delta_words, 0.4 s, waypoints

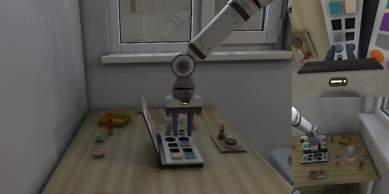R 113 322 764, 0 100 1, -100 0 -3, 34. Base. Camera 377, -1 25 97, 100 2 0

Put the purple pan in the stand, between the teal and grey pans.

R left 51 up 27 away 142 tipaway 7 cw 1 open 10 B500500500
